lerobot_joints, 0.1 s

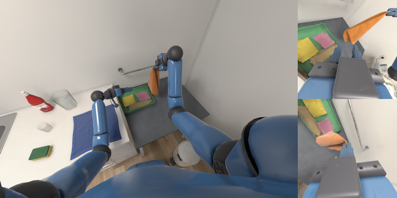R joints 1 42 106 14 -106 -86, 694 -174 1216, 64 22 -73, 75 -1 66, 2. L joints 1 19 101 55 -76 -16, 638 45 1088, 49 -79 -36, -60 -61 52, 36. Torso joints 711. Base. Head -10 52. Camera 105 -13 1630, 60 -11 -79, -17 -98 0
{"right_j1.pos": 0.9, "right_j2.pos": 42.1, "right_j3.pos": 105.9, "right_j4.pos": 14.0, "right_j5.pos": -106.5, "right_j6.pos": -86.4, "right_grip.pos": 2, "left_j1.pos": 0.7, "left_j2.pos": 19.1, "left_j3.pos": 100.7, "left_j4.pos": 55.1, "left_j5.pos": -76.2, "left_j6.pos": -15.9, "left_grip.pos": 38, "t1.pos": 711.3, "forward.pos": 0.0, "left.pos": 0.0, "turn_left.pos": 0.0, "pan.pos": -10.1, "tilt.pos": 52.1}

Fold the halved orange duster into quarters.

{"right_j1.pos": 0.7, "right_j2.pos": 43.4, "right_j3.pos": 104.6, "right_j4.pos": 12.9, "right_j5.pos": -107.2, "right_j6.pos": -90.5, "right_grip.pos": 1, "left_j1.pos": 0.7, "left_j2.pos": 17.3, "left_j3.pos": 99.1, "left_j4.pos": 59.1, "left_j5.pos": -72.0, "left_j6.pos": -25.3, "left_grip.pos": 38, "t1.pos": 711.2, "forward.pos": -0.2, "left.pos": -0.1, "turn_left.pos": 0.0, "pan.pos": -10.1, "tilt.pos": 52.1}
